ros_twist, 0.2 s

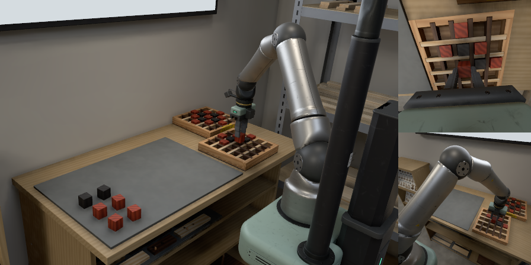R 503 -307 885, 0 0 -100, 2 -100 0, 30. Camera -338 930 1530, 60 -69 -40, -74 -67 6

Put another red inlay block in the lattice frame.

twist: {linear: {x: 0.000, y: 0.000, z: -0.031}, angular: {x: 0.00, y: 0.00, z: -0.04}}
gripper: {position: 0.020}
